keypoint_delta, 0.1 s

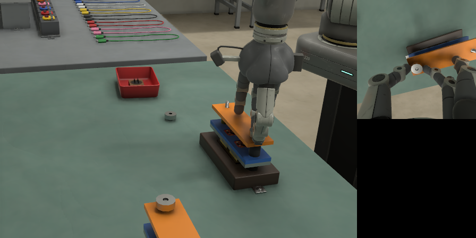R 174 428 874, 0 100 0, 5 0 100, 29, tips 0 -27 175, 30 95 176, 0 26 178, -30 95 176. Camera 552, 2 43 90, 100 -5 0

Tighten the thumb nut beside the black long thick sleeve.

R500500500500500487501500513t500493500i500520488m500506500r500521488
